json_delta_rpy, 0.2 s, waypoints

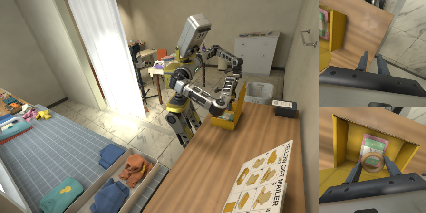R 345 -7 115, 0 0 -100, -39 92 0, 65. L 361 293 137, 1 -17 -98, -4 98 -18, 26. Base. Camera 437 -1049 773, -47 71 -52, 87 47 -15

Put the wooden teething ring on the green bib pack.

{"right": {"position": {"x": -0.2, "y": -1.4, "z": -16.0}, "grip": 0.54}, "left": {"position": {"x": -0.1, "y": -0.1, "z": 0.0}}}
